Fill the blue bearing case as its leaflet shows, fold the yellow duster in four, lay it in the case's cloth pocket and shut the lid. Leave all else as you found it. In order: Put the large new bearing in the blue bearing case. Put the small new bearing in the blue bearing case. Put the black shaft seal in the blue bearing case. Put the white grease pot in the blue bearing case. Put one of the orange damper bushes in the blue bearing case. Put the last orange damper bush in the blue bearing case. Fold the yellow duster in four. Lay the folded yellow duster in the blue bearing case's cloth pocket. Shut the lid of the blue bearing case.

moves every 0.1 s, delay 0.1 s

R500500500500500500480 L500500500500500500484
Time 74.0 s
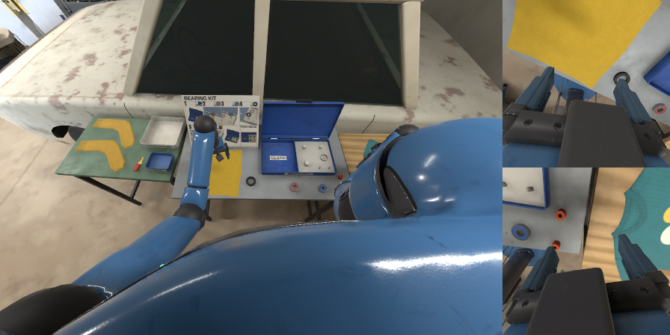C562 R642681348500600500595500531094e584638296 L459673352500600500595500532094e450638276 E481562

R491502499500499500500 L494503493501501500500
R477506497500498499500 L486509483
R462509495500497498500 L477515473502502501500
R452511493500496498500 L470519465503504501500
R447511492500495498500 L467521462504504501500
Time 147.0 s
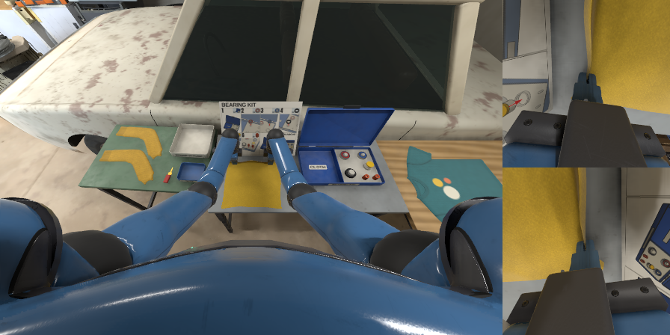C560 R527707375500600500502500600002e543636298 L476707376500600500497500400002e458634299 E500560

hold
hold
R500500499 L500500499
R500495497 L500495496
R500489494 L500489494
R500485493 L500485493
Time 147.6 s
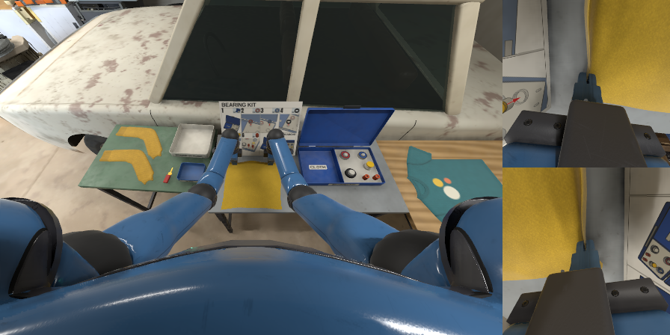C561 R527706374500600500502500600002e543637296 L476706374500600500497500400002e458635298 E500560

R500485493 L500485493
R500490496 L500491495
hold
hold
hold
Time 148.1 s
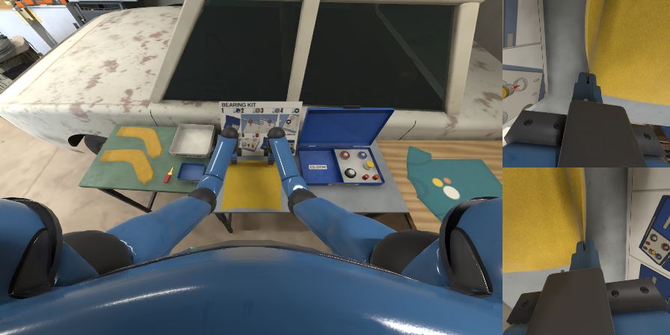C560 R527701372500600500502500600002e543639294 L476701372500600500497500400002e457638295 E500560

hold
hold
hold
L499499500
L499499500
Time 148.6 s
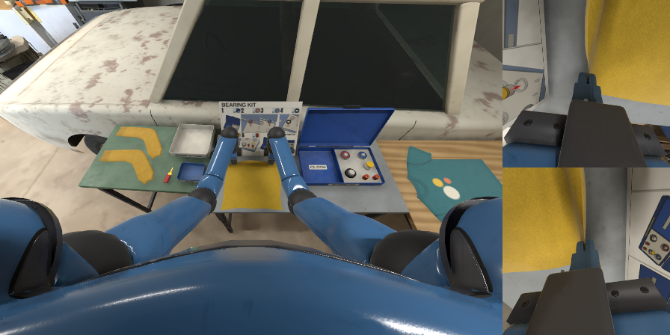C560 R527701372500600500502500600002e543639294 L476701372500600500497500400002e457638295 E500560

hold
hold
R500493491503500500500 L501493491503500500500
R501486481507500499500 L501486481507500500500
R501480471510500499500 L501481472510500500500
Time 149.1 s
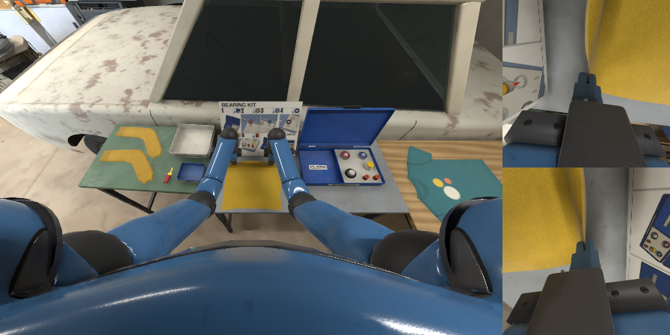C561 R527699369500600503502497600002e544640290 L476699369500600503497503400002e457639291 E500560

R500477467511500500500 L500477468511500500500
R500476466511500500500 L500476466512500500500
R501477467512500500500 L501477466512500500500
R501482465512500499500 L501482465512500500500
R500487464512501499500 L501488464512500500500
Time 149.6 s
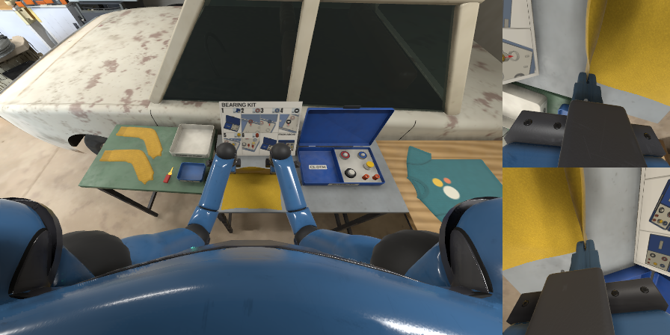C560 R528687352500597525502475597002e548651266 L477687353500597525497525403002e453650268 E500560

R500497462509501500500 L500498463509500500500
R500508462504500500500 L499508462
R500517465502500500500 L499517464502500499500
R499523468 L499523468
R499525469501500500500 L499526470501500500500
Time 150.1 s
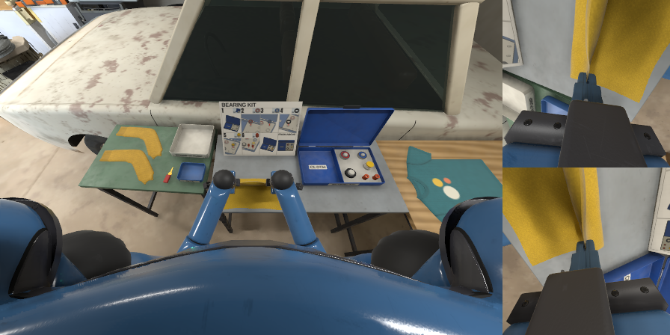C560 R527690332501593536503464593002e555653241 L476690333501593536498536407002e444653243 E500560

R500525470 L500525471
R500523473501500500500 L500523474501500500500
R499521479 L499520479
R499516486 L499516486
R500512492 L500512492
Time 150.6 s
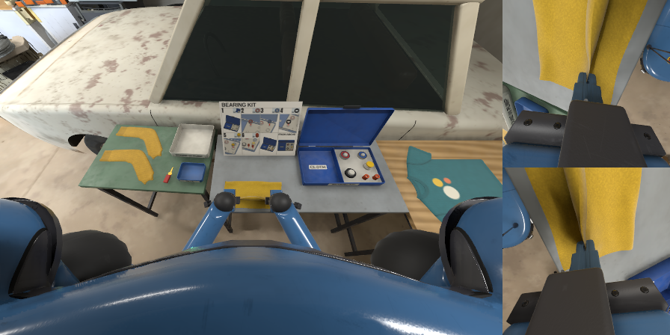C560 R527703318502593537503463593002e563651227 L476703320501593538498538407002e436651229 E500560

R500507496 L500507496
L500502499
hold
hold
hold
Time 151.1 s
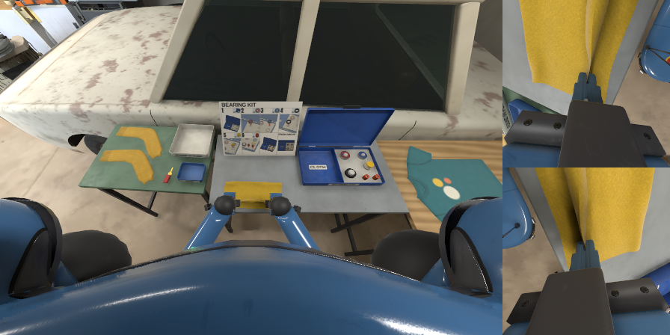C560 R527705316501593537503463593002e565650225 L476705318501593538498538407002e434651227 E500560

R500499499493500500509 L500499499493500500509
R500499498486500500516 L500499497486500500516
R500499497483500501500 L500499497483500501500
R500499497483500501500 L500499497483500501500
R500499497483500500500 L500499497483500500500
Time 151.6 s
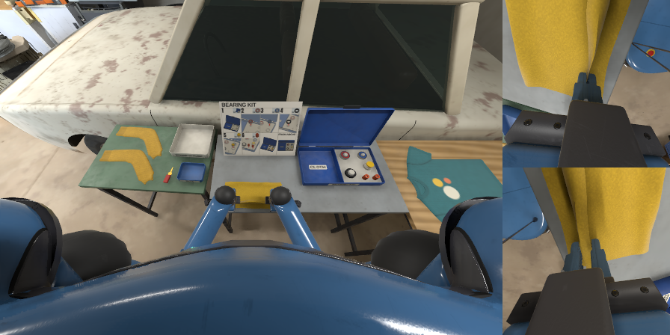C560 R527705315500598518503482598018e560652231 L476705317500598518498518402009e439652233 E500560

R500499495484500500500 L500499496484500500500
R500499490491500500500 L500499491490500500500
R500500485497500500500 L499499485
R499499479 L499499478
R499497476501500500500 L500497475501500500500
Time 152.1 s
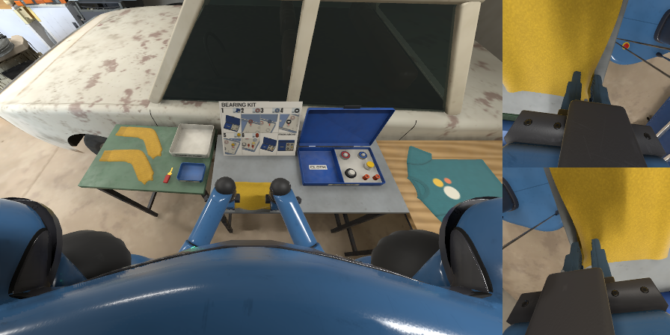C561 R527705310500600500503500600018e556653237 L476705311500600500498500400018e443653239 E500560

R500487482506500500500 L500486482507500500500
R500477490510501500540 L499474491511499500500
R499479497508507500540 L494474498508493500500
R498487500504513500540 L487479502502486499500
R495492503500516501540 L474485506499482499500
